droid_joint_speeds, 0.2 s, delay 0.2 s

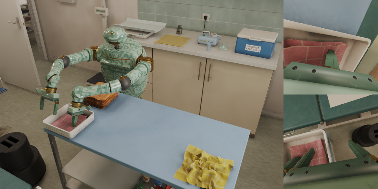R joints 114 13 -94 52 -125 87 15, 764 -130 90, 42 0 -91, 0 -100 0, 110. L joints 107 6 -93 53 -131 85 117, 739 52 21, 41 0 -91, 91 2 41, 0. Torso joints 171. Base. Camera 1594 1050 1001, -74 -43 -52, -49 87 -2

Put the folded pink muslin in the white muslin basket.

[0.00, 0.00, 0.00, 0.01, 0.00, 0.00, 0.00, 0.00, 0.00, 0.05, 0.00, 0.12, -0.01, 0.02, 0.06, 1.00, 0.000, 0.000, 0.000, 0.00]
